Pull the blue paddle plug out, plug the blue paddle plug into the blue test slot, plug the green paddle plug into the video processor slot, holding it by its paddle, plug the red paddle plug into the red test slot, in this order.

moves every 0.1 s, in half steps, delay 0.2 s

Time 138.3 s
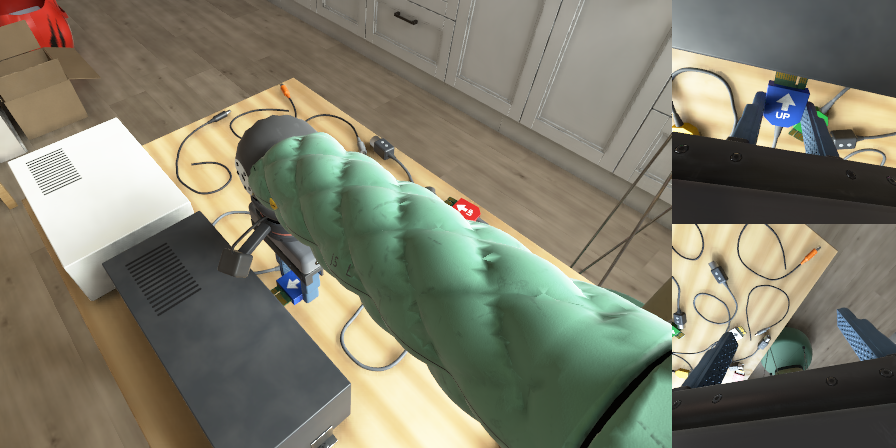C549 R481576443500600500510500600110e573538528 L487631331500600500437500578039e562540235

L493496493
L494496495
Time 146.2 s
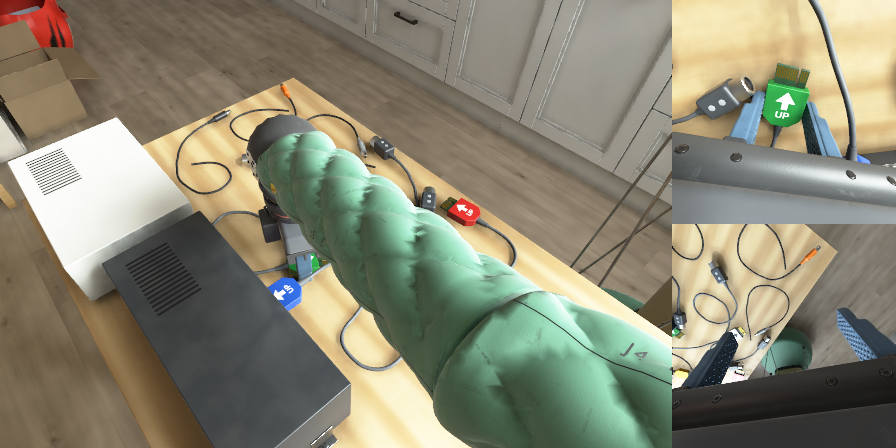C549 R481576443500600500510500600110e573538529 L486642348500600500528500404039e553551245

L501496502500500500490
L500496500500500500490
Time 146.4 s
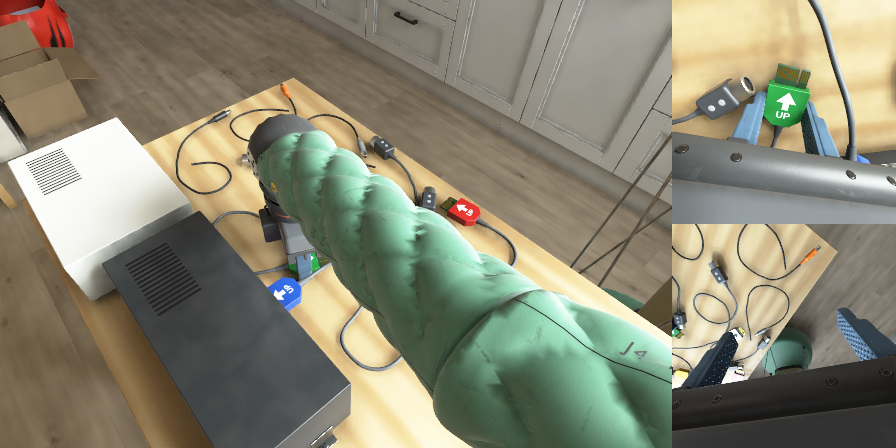C549 R481576443500600500510500600110e573538529 L486642348500600500528500404039e553551245

hold
L503496500
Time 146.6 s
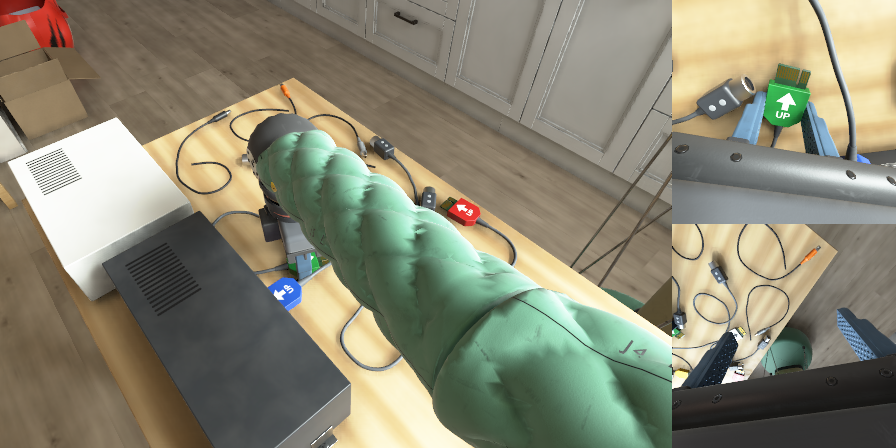C549 R481576443500600500510500600110e573538528 L486642348500600500528500404039e553551245

hold
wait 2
L503482500
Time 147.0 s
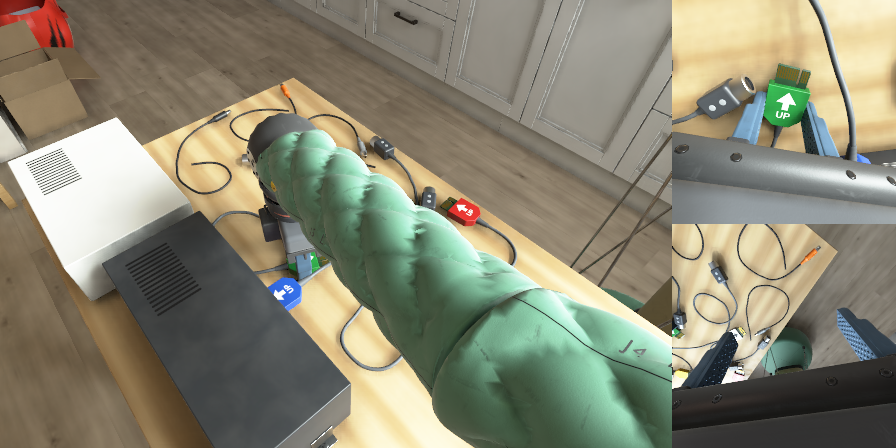C549 R481576443500600500510500600110e573538528 L486642348500600500528500404039e553551245

L501464502500498500500
L498436504500488500500
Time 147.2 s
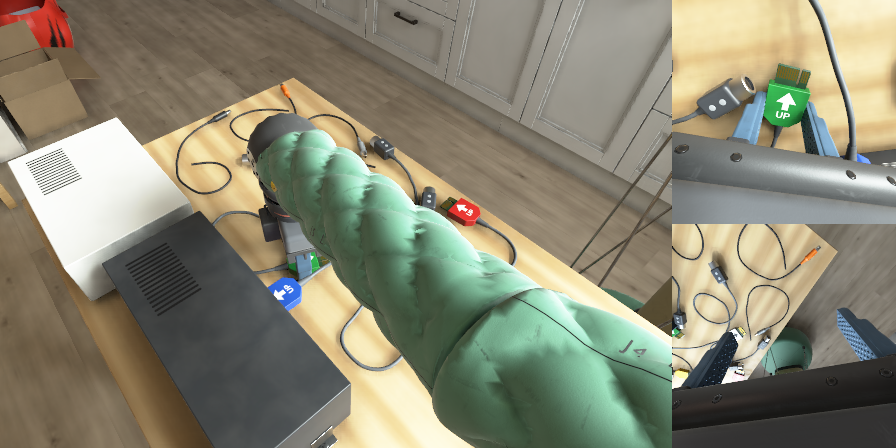C549 R481576443500600500510500600110e573538528 L486641348500600500528500404039e553551245

L494420509500474500500e492474516
L485436520500446500500e484472529
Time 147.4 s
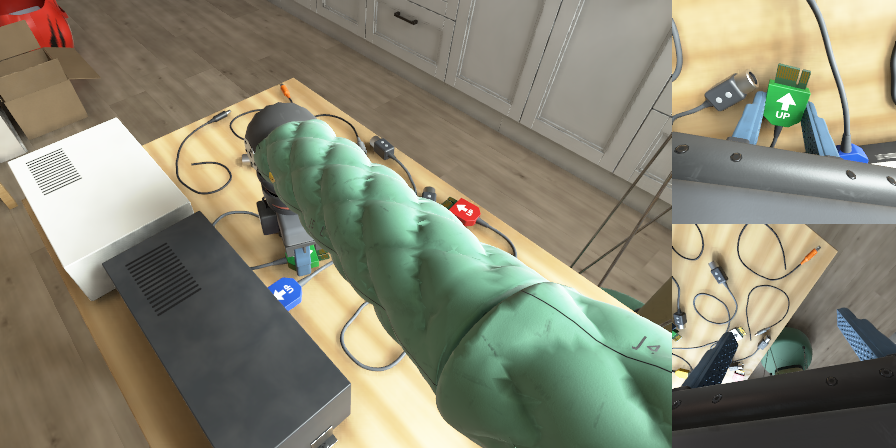C549 R481576443500600500510500600110e573538529 L486637348500600500530500404039e553549245

L477462531500420500500e472488544
L472478537500408500500e469498549
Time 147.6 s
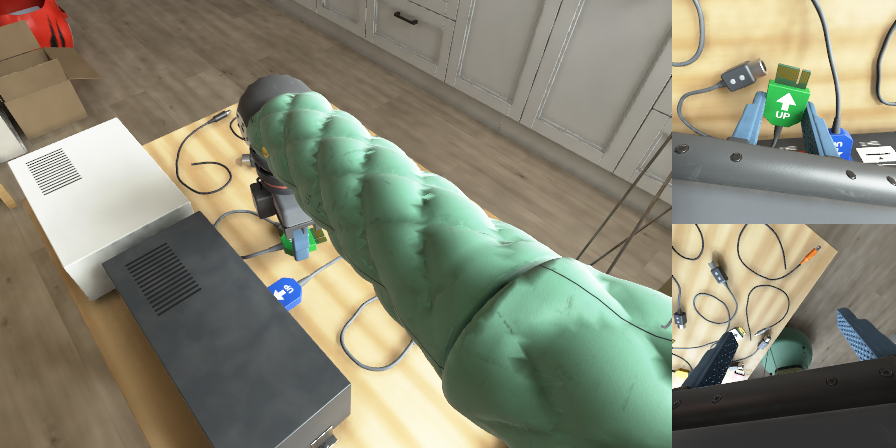C549 R481576443500600500510500600110e573538529 L484627350500600500548500412039e553544246

L471484535500408500500e468498552
L473486534501408502500e471496550
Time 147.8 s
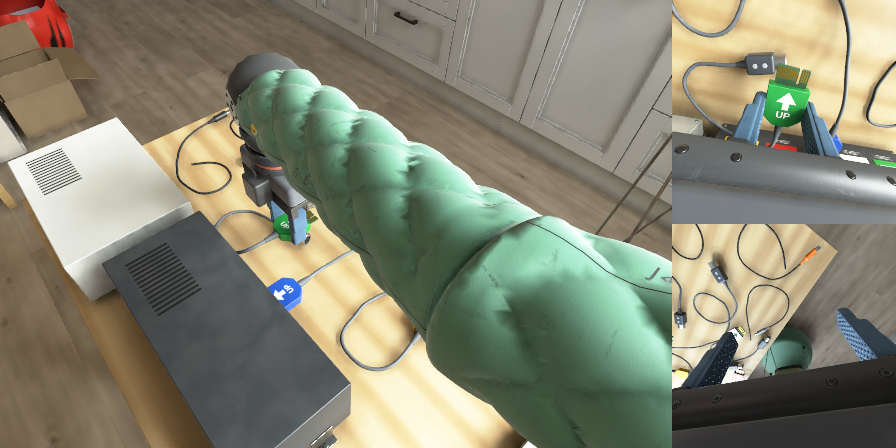C549 R481576443500600500510500600110e573538528 L482625353500600500569500428039e551543248

L473486534500408503500e471498552
L473486534498406501500e469504556
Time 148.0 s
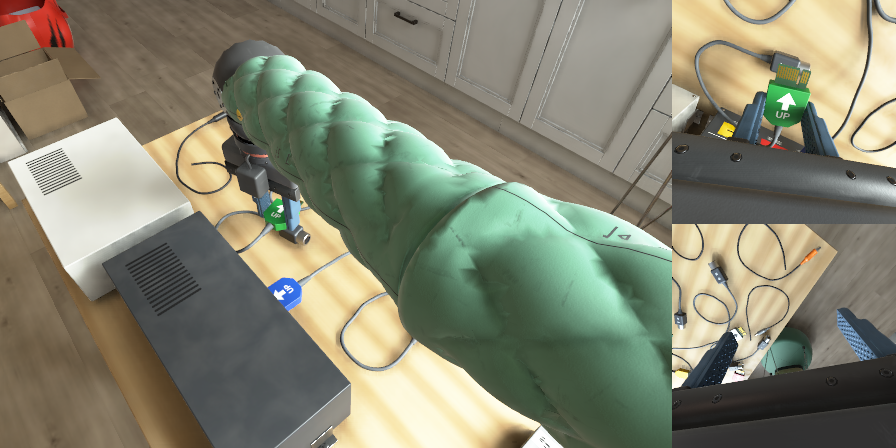C549 R481576443500600500509500600110e573538528 L478624357500600500589500455039e549542252

L474488536500406500500e472500554
L471492532501406502500e474502553
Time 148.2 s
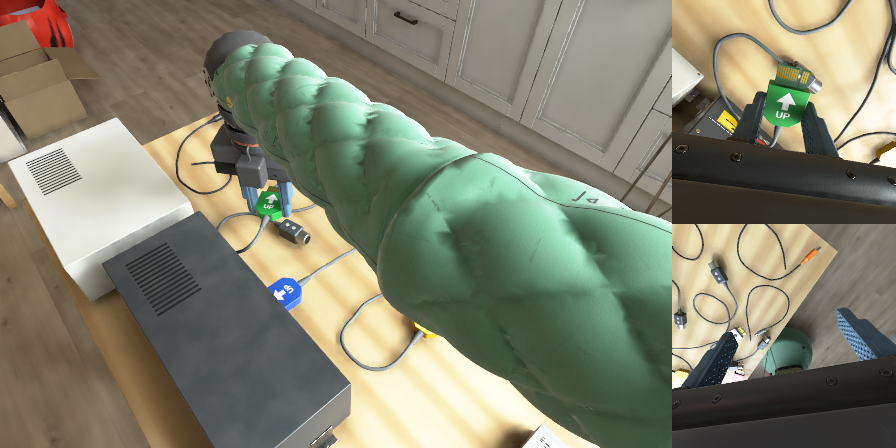C549 R481576443500600500510500600110e573538528 L475623360500600500599500489039e547541256

L470492534501406502500e473504556
L471496532500408500500e473506558
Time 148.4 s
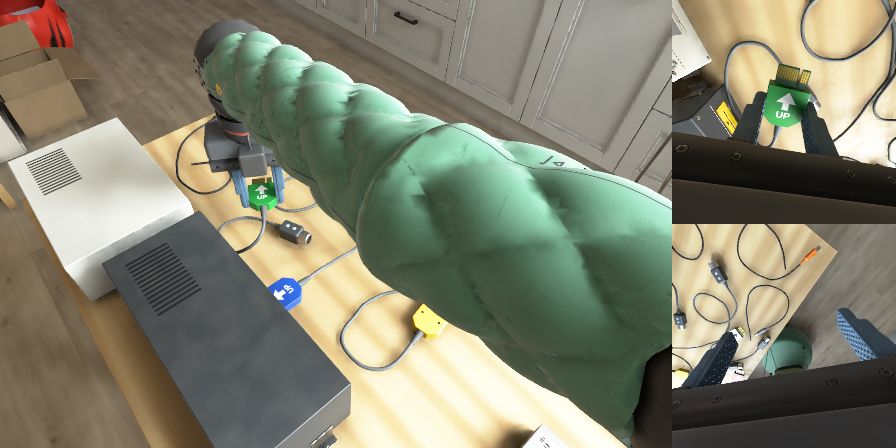C549 R481576443500600500510500600110e573538529 L472622364500600500597500524039e544540261

L471496532500406500500e472506561
L470500531501406502500e474508560
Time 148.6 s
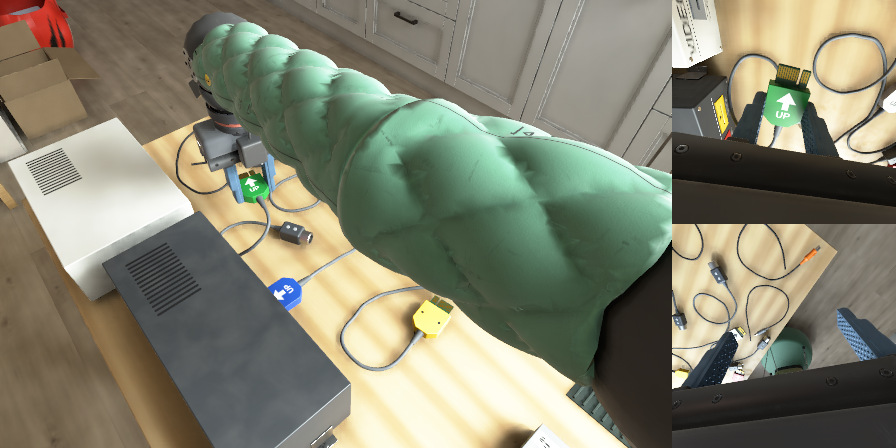C549 R481576443500600500510500600110e573538529 L468622369500600500578500563039e541539268

L470504531501408502500e475512559
L469508532501406502500e475518562
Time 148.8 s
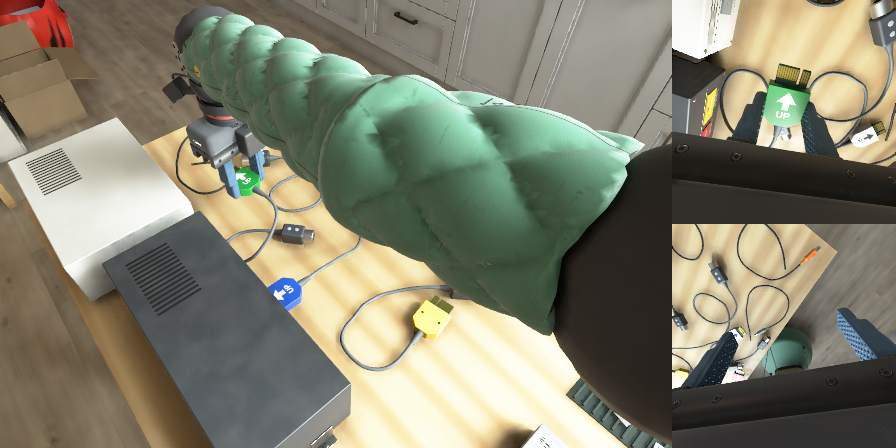C549 R481576443500600500510500600110e573538529 L465622371500600500559500581039e540538271

L467510530500406500500e476520563
L469512529500408500500e477518565
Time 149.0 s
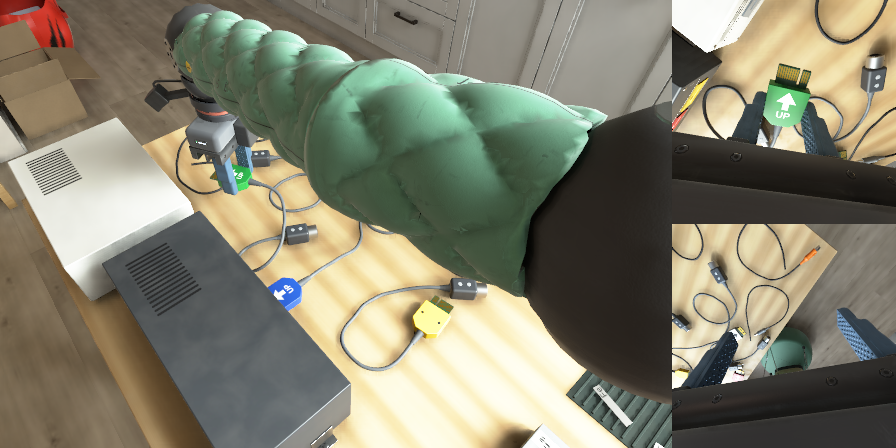C549 R481576443500600500510500600110e573538529 L461623375500600500526500596039e538538275

L469512529501406502500e479518564
L465516520501416502500e479522564
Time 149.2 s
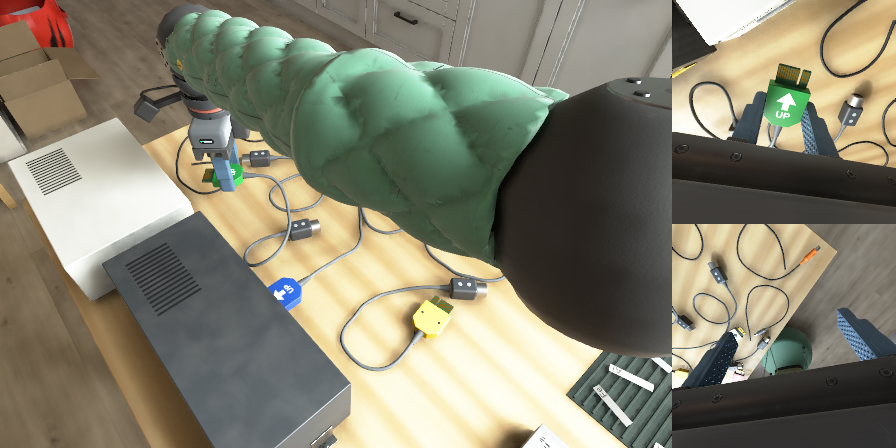C549 R481576443500600500510500600110e573538529 L457625379500600500483500599039e536539283

L464516508501430502500
L468514496500458500500
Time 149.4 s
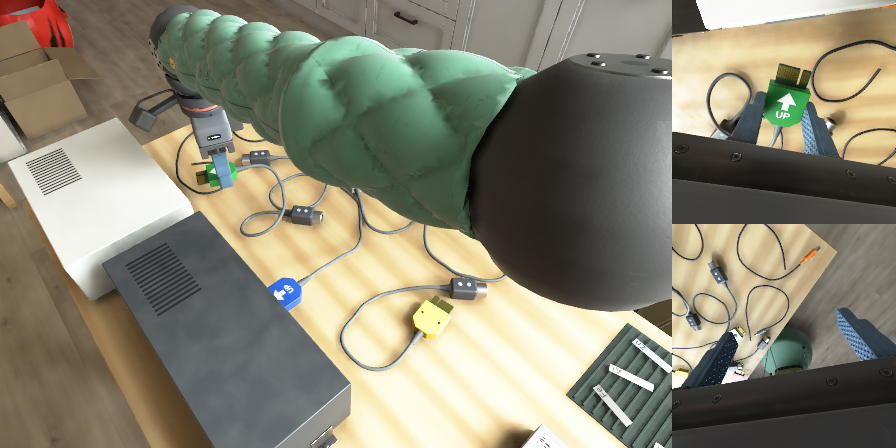C549 R481576443500600500510500600110e573538529 L453627382500600500453500588039e534539288

L474512484500482500500
L488504486
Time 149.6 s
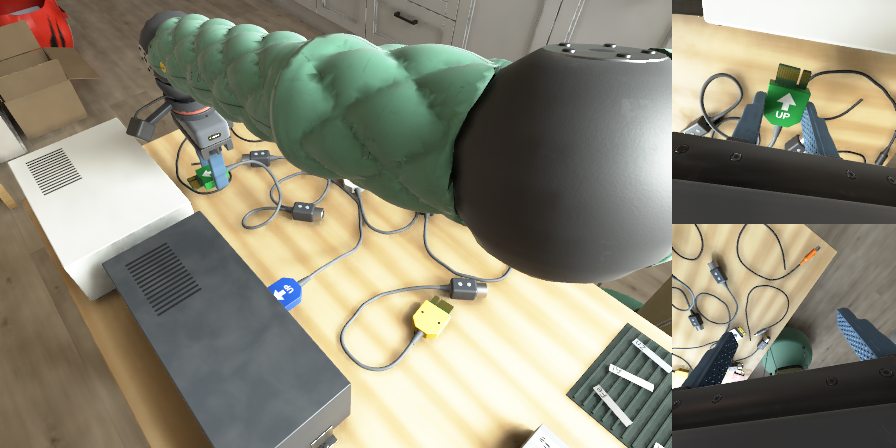C549 R481576443500600500510500600110e573538529 L449629382500600500438500578039e533541291

hold
hold
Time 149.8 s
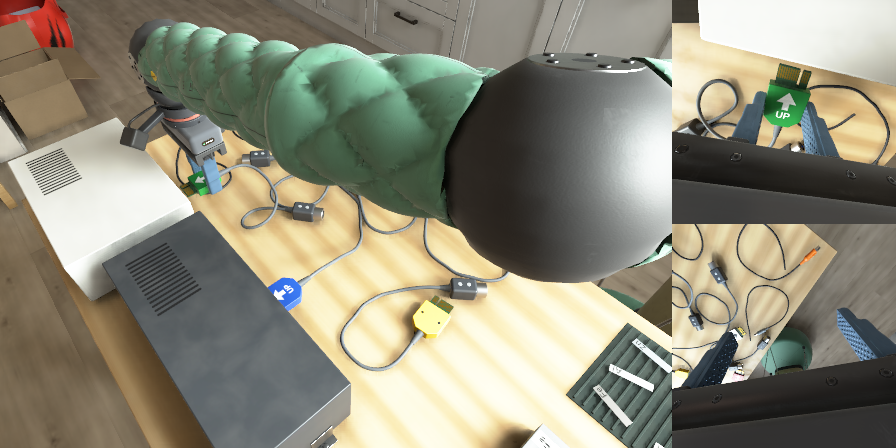C549 R481576443500600500510500600110e573538529 L447630381500600500436500577039e533542291

hold
L502498499
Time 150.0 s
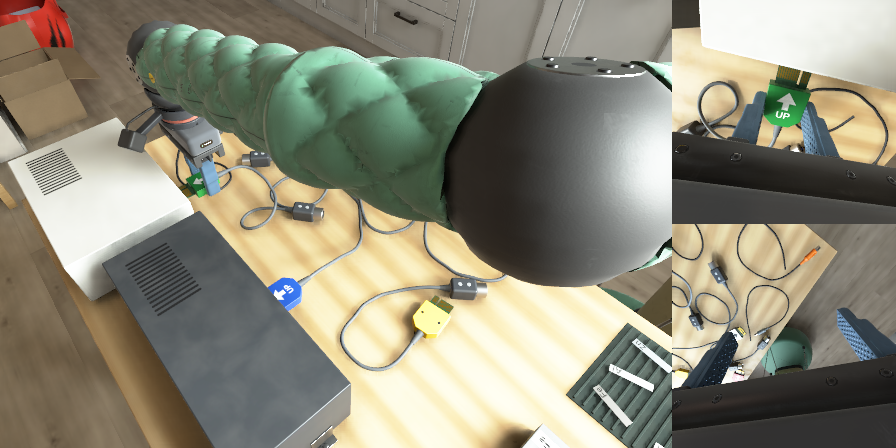C549 R481576443500600500510500600110e573538529 L447630380500600500436500577039e533542291

hold
L502498496
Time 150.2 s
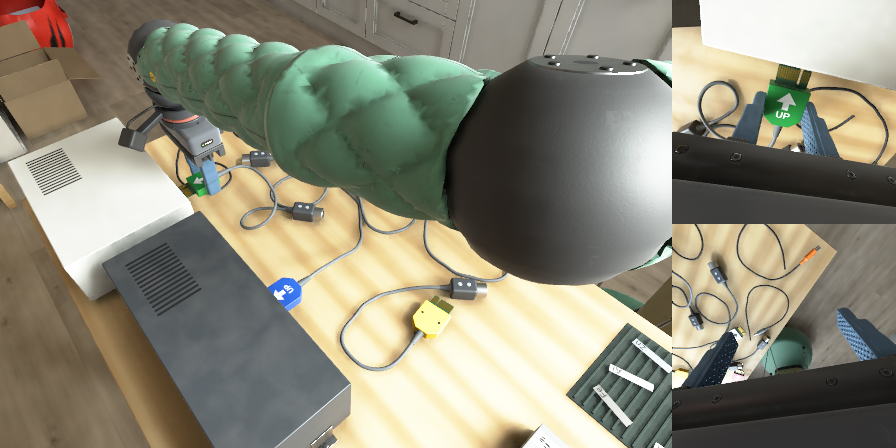C549 R481576443500600500510500600110e573538529 L447630381500600500436500577039e533542291

L502498496
L502498496
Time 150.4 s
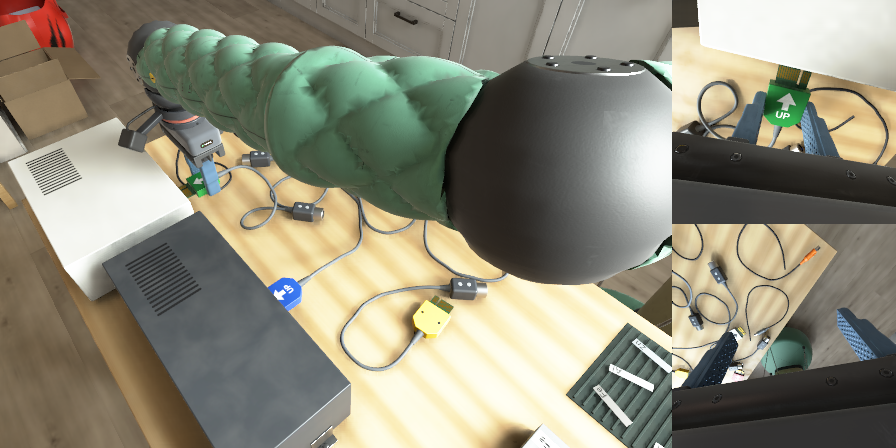C549 R481576443500600500510500600110e573538529 L447630381500600500436500577039e533542291

hold
hold
L502496496500496500500
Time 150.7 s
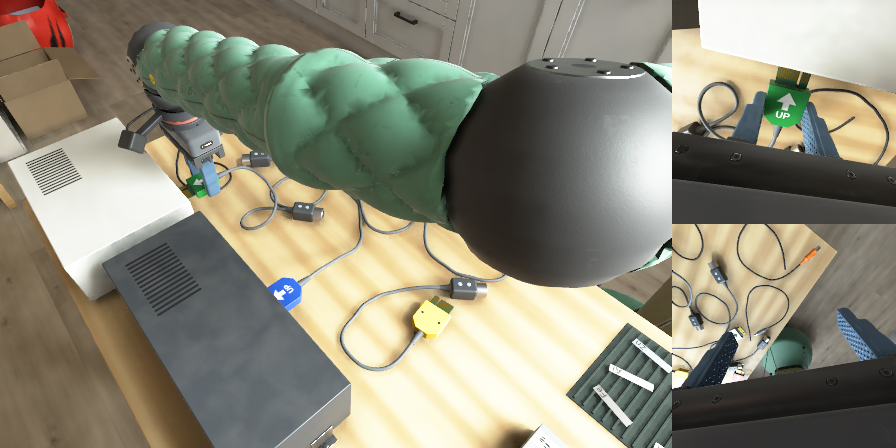C549 R481576443500600500510500600110e573538529 L447631380500600500436500577039e533542291

L499496496502494499500
L497496492
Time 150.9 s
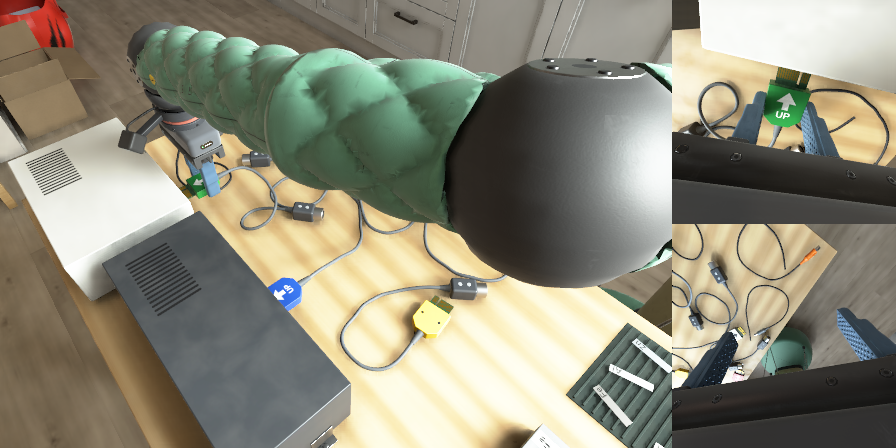C549 R481576443500600500510500600110e573538529 L447631380500600500436500577039e533542291

L496500491
L493500490
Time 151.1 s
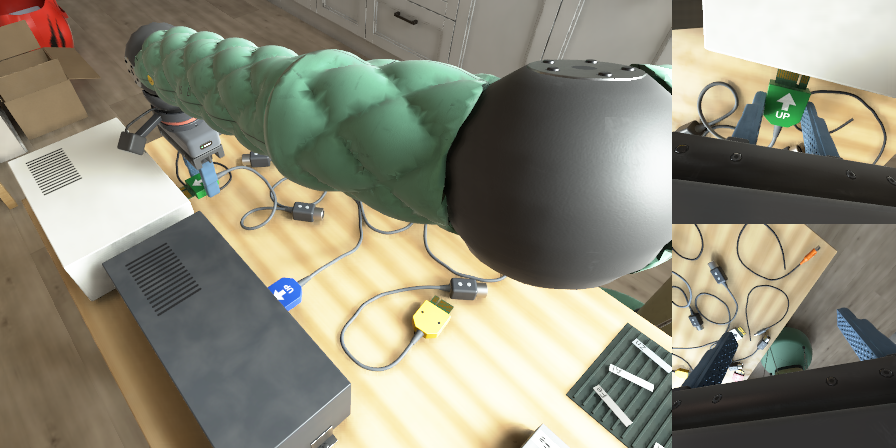C549 R481576443500600500510500600110e573538529 L446630380501600501434500575039e533543291

L492496489
L494494492
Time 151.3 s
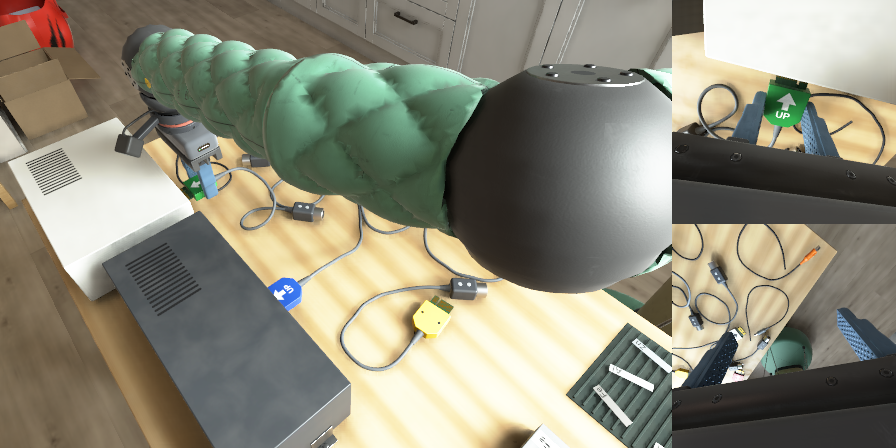C549 R481576443500600500510500600110e573538529 L446631379501600501434500575039e533543291

hold
hold
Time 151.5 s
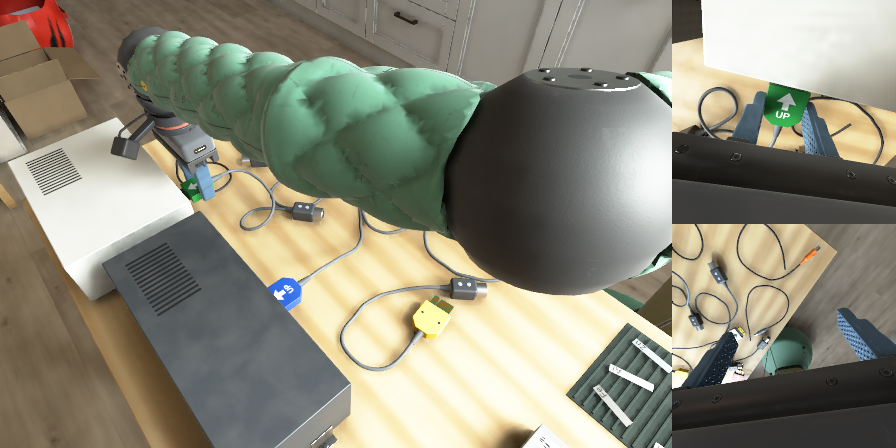C549 R481576443500600500510500600110e573538529 L445631378501600501434500575039e533543291

L492496489
L485494482
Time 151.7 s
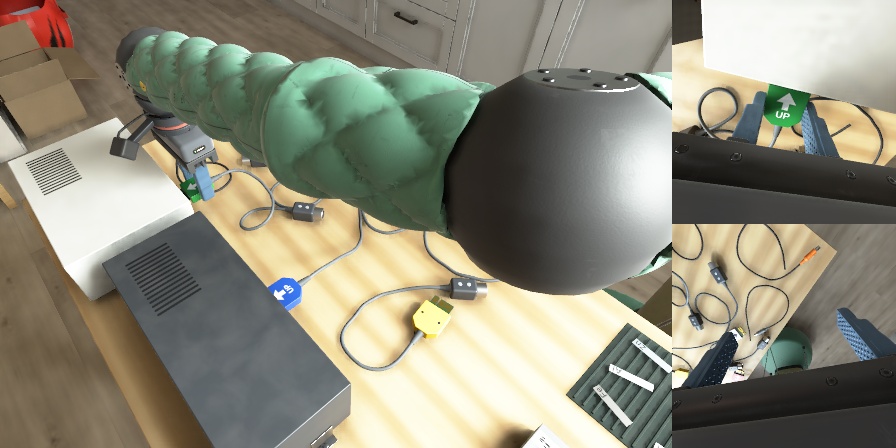C549 R481576443500600500510500600110e573538529 L445631378501600501434500575039e533544291

L482494481
L482494481
